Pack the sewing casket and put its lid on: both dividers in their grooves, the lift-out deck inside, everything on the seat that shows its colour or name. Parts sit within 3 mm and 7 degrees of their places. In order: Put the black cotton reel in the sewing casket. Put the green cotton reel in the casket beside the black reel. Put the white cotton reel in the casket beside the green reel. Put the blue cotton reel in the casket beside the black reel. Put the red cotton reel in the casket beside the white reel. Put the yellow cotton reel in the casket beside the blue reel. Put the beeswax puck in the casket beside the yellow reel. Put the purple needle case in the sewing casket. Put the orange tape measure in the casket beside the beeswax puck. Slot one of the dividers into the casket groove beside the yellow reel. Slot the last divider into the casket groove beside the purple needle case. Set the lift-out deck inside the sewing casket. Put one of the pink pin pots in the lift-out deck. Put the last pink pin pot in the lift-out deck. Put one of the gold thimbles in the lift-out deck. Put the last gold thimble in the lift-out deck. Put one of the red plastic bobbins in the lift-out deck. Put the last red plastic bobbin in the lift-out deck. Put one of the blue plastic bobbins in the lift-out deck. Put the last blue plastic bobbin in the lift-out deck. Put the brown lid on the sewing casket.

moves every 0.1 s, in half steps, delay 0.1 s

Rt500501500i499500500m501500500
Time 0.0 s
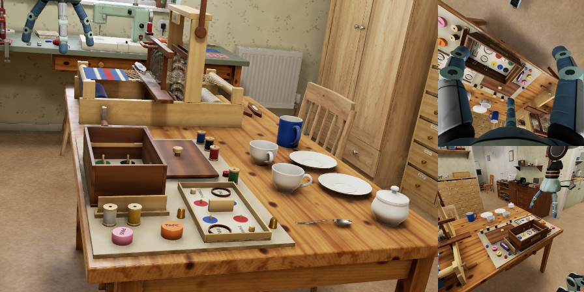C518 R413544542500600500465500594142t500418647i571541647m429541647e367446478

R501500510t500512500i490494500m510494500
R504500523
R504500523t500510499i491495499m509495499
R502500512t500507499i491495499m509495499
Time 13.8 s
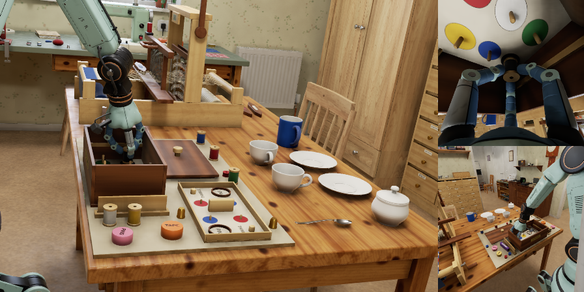C518 R451616573513595529462478590024t500480646i518510646m483509645e393489533

Rt501514493i483487490m515491492
R500500500i484487490m514491492
Rt501513494
Rt501513494
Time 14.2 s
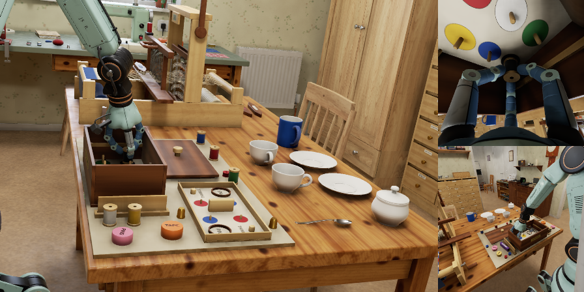C518 R451616573513595529462478590023t500481646i518510645m483510645e393489533

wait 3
R500500497t501510496i488490493m511493495
R500500497500500497500t500503499i496496498m504498499
R500500497501502492500t500499500i501500500m499500500
R500500497502502490500t500497500i503501500m497501500
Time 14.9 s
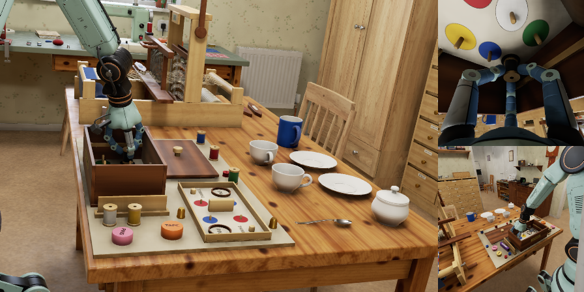C518 R451616573516594529462479590026t500480646i519511646m482511646e392489533

R499500498502502493500t500495500i503501500m496501500
Rt500496500m498501499
hold
Rt500498500m499501500
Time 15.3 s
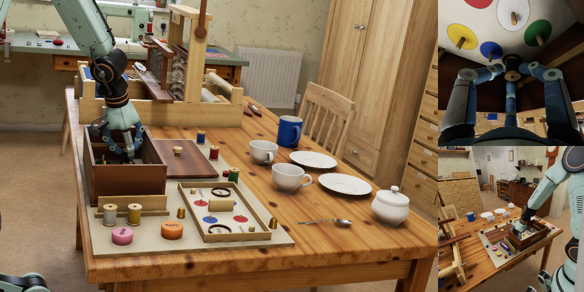C518 R451616573519594529462479590034t500475646i522513646m479512645e391488533

Ri501501500m498501501
Rt500498500m498501501
Rt500498501i501501501m498501501
R500494500
R500486500
R499474498
R502460499
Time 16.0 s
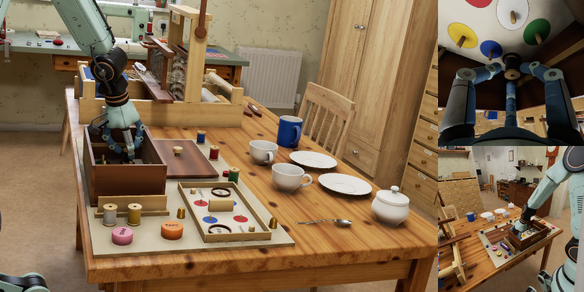C518 R451614573519594529462479590038t500472647i523514647m477513647e389488532

R509440498
R519426497498502501500
R543428495501508507500
R569440491505514515500
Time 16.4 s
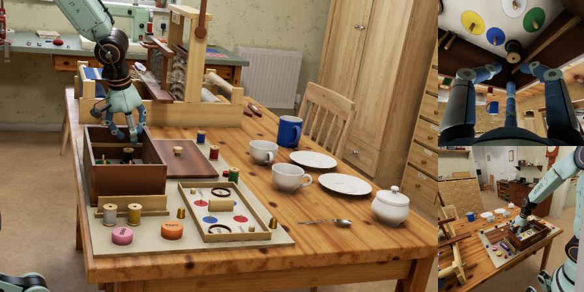C518 R454601572518594529463479591038t500472647i523514647m477513647e382486528

R589462487506522519500
R600484485504526523500t500499500i501501500m498501500
R603504486505528525500
R605516487505532527500m499501500
